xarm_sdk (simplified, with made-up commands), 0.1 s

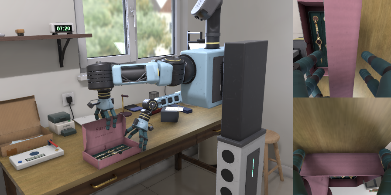R 379 203 23, 0 58 -82, -100 0 0, 112, tips 19 -71 128, 19 71 128, -19 78 125, -19 -79 124. L 428 325 150, 2 0 -100, 100 1 2, 66, tips 18 41 131, 19 -41 131, -19 -41 131, -19 41 131. Base. Camera -616 979 584, 73 -64 -25, -67 -74 -3
right.set_servo_cartesian([379.4, 202.6, 22.9, 179.9, 35.3, -90.0])
right.set_gripper_position(850)
right.move_thumb(18.8, -71.2, 128.5)
right.move_index(18.6, 71.4, 128.3)
right.move_middle(-18.6, 78.3, 124.6)
right.move_ring(-18.6, -78.8, 124.5)
left.set_servo_cartesian([427.9, 324.9, 150.3, 178.8, 0.0, 90.6])
left.set_gripper_position(501)
left.move_thumb(18.4, 41.0, 131.1)
left.move_index(18.6, -41.0, 131.4)
left.move_middle(-18.6, -41.3, 131.3)
left.move_ring(-18.6, 41.1, 131.3)
base.move(0.0, 0.0, 0.0)

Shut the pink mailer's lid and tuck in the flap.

right.set_servo_cartesian([379.3, 203.0, 20.6, 179.9, 35.1, -89.9])
right.move_thumb(18.8, -70.8, 129.0)
right.move_index(18.6, 71.1, 128.7)
right.move_middle(-18.6, 49.9, 135.1)
right.move_ring(-18.6, -48.8, 135.3)
left.set_servo_cartesian([428.1, 325.3, 150.1, 178.8, 0.0, 90.6])
left.set_gripper_position(505)
left.move_thumb(18.4, 41.2, 131.1)
left.move_index(18.6, -41.3, 131.4)
left.move_middle(-18.6, -41.6, 131.3)
left.move_ring(-18.6, 41.3, 131.4)
base.move(-0.1, -0.2, 0.0)
